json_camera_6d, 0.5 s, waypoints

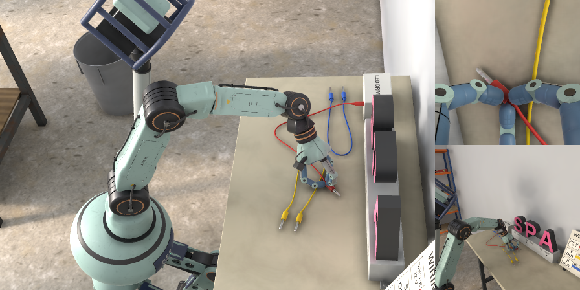R 305 111 1706, 42 86 29, -40 -12 91, 9, tips 0 -14 131, 10 5 132, -12 6 132. Base. Camera 2227, -14 -67 -73
{"arm": {"position": [0.305, 0.111, 1.706], "rotation": [-0.816, 0.496, -0.297, -0.401, -0.117, 0.908], "gripper": 0.009, "thumb": [0.000, -0.014, 0.131], "index": [0.010, 0.005, 0.132], "middle": [-0.012, 0.006, 0.132]}, "base": [0.000, 0.000, 0.000]}

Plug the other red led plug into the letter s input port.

{"arm": {"position": [0.305, 0.104, 1.699], "rotation": [-0.817, 0.495, -0.296, -0.401, -0.119, 0.908], "gripper": 0.000, "thumb": [0.000, -0.011, 0.130], "index": [0.006, 0.003, 0.129], "middle": [-0.007, 0.004, 0.129]}, "base": [0.000, 0.000, 0.000]}
